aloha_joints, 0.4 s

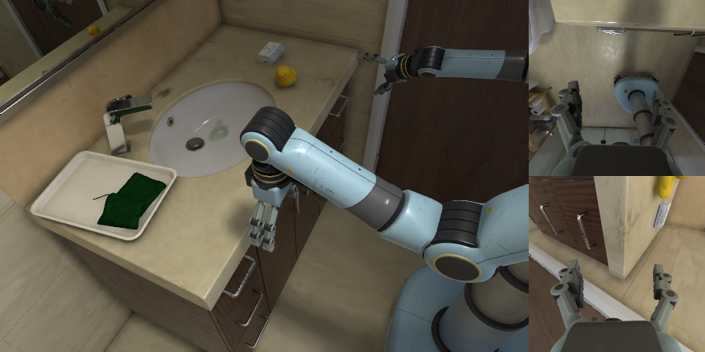R joints -2 19 81 -16 -27 -60, 521 -447 501, 78 -30 -54, 57 0 82, 104. L joints 26 0 88 0 -114 0, 501 242 617, 0 0 -100, 0 -100 0, 104. Torso joints 573. Camera 281 602 1241, 36 -55 -76, -89 -46 -9
[0.456, 0.001, 1.537, 0.001, -1.987, 0.000, 1.00, -0.039, 0.328, 1.408, -0.274, -0.470, -1.045, 1.00, 0.573]

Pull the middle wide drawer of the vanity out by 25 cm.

[0.456, 0.000, 1.540, 0.000, -1.982, 0.000, 1.00, -0.037, 0.328, 1.406, -0.281, -0.464, -1.037, 1.00, 0.533]
